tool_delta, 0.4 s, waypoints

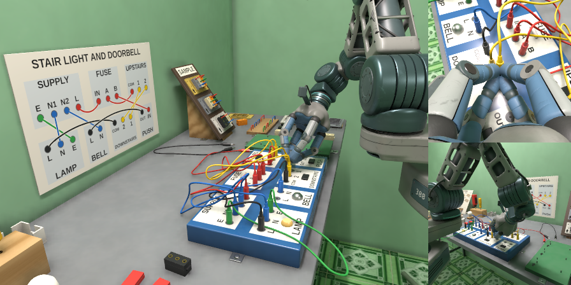R 188 314 767, -53 65 -55, -19 54 82, 2, tips 0 -12 159, 13 0 159, 0 9 157, -9 0 158. Base. Camera 396, -2 33 94, 100 5 0

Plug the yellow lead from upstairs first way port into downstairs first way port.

R494505504500500500498t500518490i476500485m500480487r522500487
